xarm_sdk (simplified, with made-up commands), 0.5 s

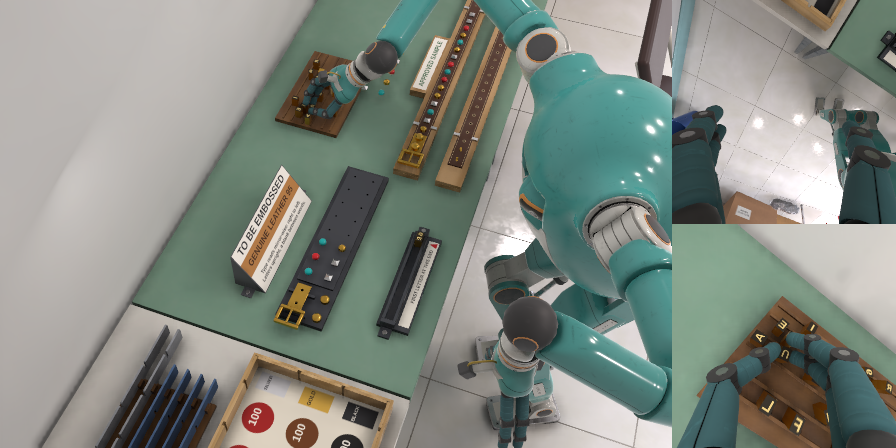R 570 -385 40, 66 -16 -73, 15 -93 34, 6, tips 0 -12 145, 12 11 146, -12 12 147. L 330 480 234, 0 0 -100, 0 -100 0, 126, tips 0 75 145, 12 -74 147, -12 -74 147. Base. Camera 634 978 1394, -5 -60 -80, -100 9 0
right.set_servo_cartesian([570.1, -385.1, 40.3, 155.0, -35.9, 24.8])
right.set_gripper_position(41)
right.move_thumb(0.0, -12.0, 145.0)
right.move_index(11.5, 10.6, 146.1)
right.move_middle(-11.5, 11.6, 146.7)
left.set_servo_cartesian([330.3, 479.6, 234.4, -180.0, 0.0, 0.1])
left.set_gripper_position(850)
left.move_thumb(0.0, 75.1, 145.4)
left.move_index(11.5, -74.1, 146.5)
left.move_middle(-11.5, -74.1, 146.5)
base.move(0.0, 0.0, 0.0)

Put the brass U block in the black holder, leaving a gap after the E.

right.set_servo_cartesian([570.2, -383.3, 47.4, 155.0, -35.9, 24.8])
right.set_gripper_position(0)
right.move_thumb(0.0, -10.0, 144.2)
right.move_index(11.5, 9.9, 146.0)
right.move_middle(-11.5, 8.2, 145.7)
base.move(0.0, -0.1, 0.0)
